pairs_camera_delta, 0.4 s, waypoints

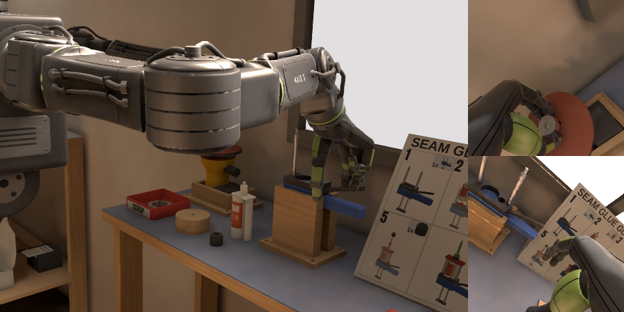R 167 53 901, -3 97 24, 73 -14 66, 70, tips 15 4 125, 24 89 125, 6 90 126, -10 40 66, -22 39 60. L -40 -37 1413, -4 97 25, -79 13 -61, 21, tips 20 -28 124, 24 -64 125, 6 -64 125, -10 -42 56, -22 -42 51. Base. Camera 465, 4 -97 -24

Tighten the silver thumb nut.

R: position x=+0 y=+0 z=+0 rotation rx=-0.2 ry=-0.6 rz=+0.2 grip=+1 thumb thumb_x=+0 thumb_y=-1 thumb_z=+0 index index_x=+0 index_y=+1 index_z=+0 middle middle_x=+0 middle_y=+1 middle_z=+0 ring ring_x=+0 ring_y=+0 ring_z=-1 little little_x=+0 little_y=+0 little_z=+0 | L: position x=+0 y=-1 z=+0 rotation rx=-0.1 ry=-0.1 rz=-0.3 grip=+1 thumb thumb_x=+0 thumb_y=+2 thumb_z=+0 index index_x=-1 index_y=-2 index_z=+0 middle middle_x=+0 middle_y=-2 middle_z=+0 ring ring_x=+0 ring_y=+1 ring_z=+0 little little_x=+0 little_y=+0 little_z=+0 | base forward=-1 left=+0 turn_left=+0.0
